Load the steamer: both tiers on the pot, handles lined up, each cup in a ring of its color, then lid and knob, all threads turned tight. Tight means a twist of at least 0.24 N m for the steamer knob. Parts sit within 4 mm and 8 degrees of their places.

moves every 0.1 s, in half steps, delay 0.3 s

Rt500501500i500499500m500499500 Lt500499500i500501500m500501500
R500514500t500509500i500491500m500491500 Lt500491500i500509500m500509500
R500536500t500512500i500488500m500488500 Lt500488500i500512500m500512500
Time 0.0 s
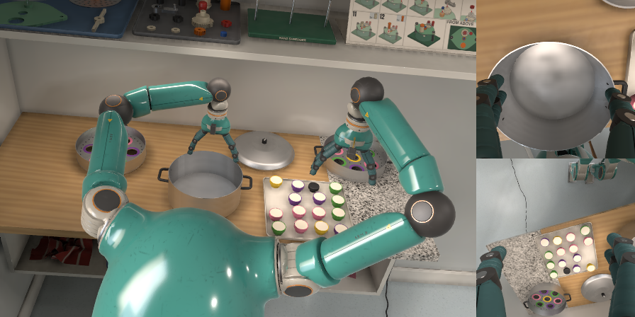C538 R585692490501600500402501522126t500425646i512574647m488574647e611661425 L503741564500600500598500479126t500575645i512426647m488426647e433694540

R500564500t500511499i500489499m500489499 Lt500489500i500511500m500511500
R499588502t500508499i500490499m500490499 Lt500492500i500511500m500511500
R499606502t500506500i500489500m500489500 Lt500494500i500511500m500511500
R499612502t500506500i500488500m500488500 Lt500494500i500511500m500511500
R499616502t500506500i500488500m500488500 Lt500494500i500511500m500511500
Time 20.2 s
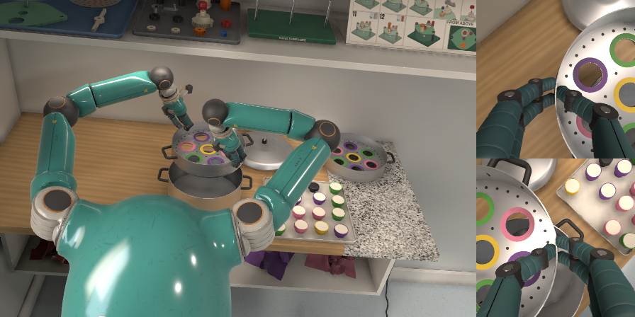C538 R519734547530591530571500430000t500493645i512506647m488507647e576688522 L477734589530591530571500430000t500508645i512494646m488495646e396696534

R465500484502524501500e455464506 L504502512500524500500
R465498484502524501500e455464503 L504498512500524500500
R465500484500522500500e453464502 L505500511500522500500
R467500488500520500500e455466499 L506498509500520500500
R469500489500520500500e459468497 L506498509500520500500
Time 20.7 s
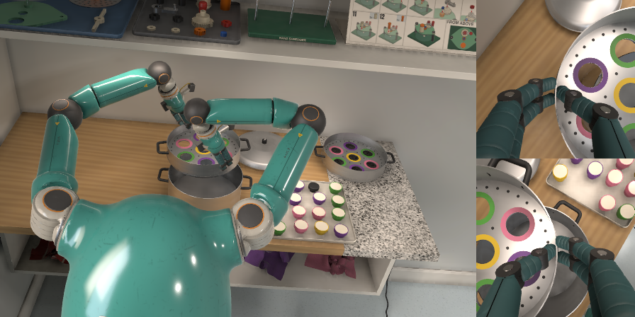C538 R510734543535591523554500416000t500493645i512506646m488507647e564678525 L478735593536591523554500416000t500508645i512494646m488495646e399698535

R477500492500516500500e467480499 L504500505500516500500
R483498493500512500500 L502496504500512500500
R491500496 L501500503
hold
Li500510495
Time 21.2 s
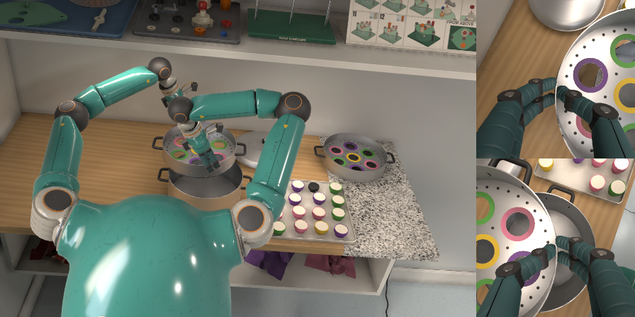C538 R502734540539591516539500408000t500493645i512506646m488507647e553670525 L479734594539591516539500408000t500508645i512494646m488495646e403700536

hold
R502498497 L501498498
R509500479 L508500481
R517500461 L514500461
R522500445502498501500 L518500445502498501500
R525500440 L519500438
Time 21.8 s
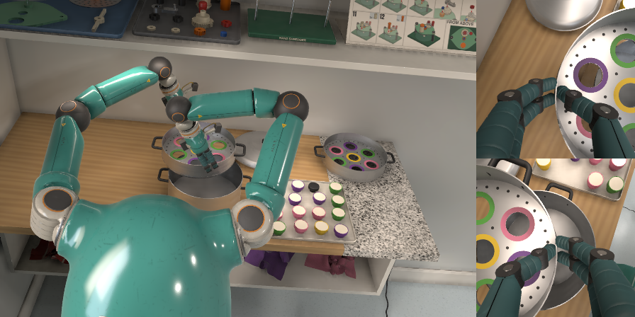C538 R502734539539591516537500407000t500493645i512506646m488507647e551670525 L480735594539591515537500407000t500508645i512495646m488495646e404700537

R525500445499498502500 L519502443500498500500
R519502457 L516504455
R512506472 L510508471
R506508484 L504510483
R503512492e495496497 L501514491
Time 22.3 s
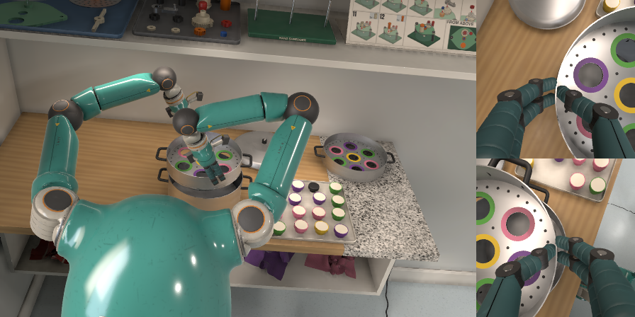C538 R508735525538591517539501408000t500493645i512506646m488507647e557668522 L485735580539591517539501408000t500509645i512495646m488495646e399699536

R499516497e494500501 L499516497
R498516499 L500516500
R500514500 L500516500
R500508500
R500504500
